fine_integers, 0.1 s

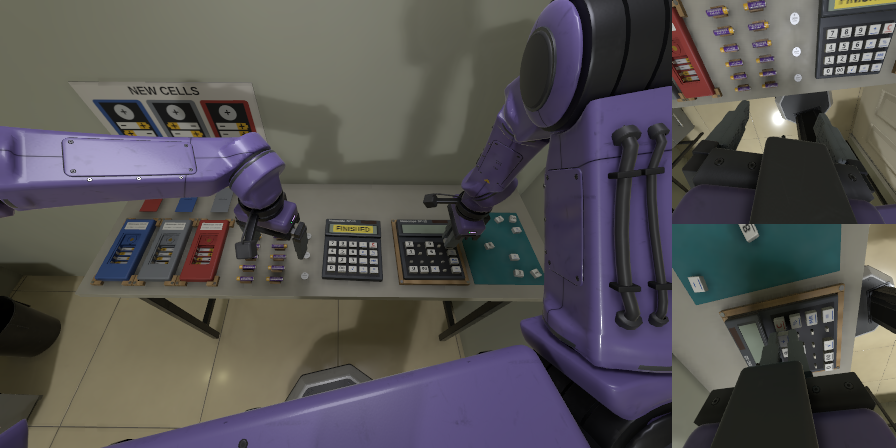R 405 -372 64, 0 0 -100, -97 24 0, 15. L 408 45 182, 0 0 -100, -50 -87 0, 94. Base. Camera 120 -13 650, 55 -12 -83, -21 -98 0
40475,-37231,6355,19295,-24770,33,1471,40815,4509,18163,30313,-8141,-38,9400,0,0,0

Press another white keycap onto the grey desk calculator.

41097,-35983,5355,19609,-24578,-15,0,40814,4394,18168,30318,-8146,-35,9400,-2,2,-1
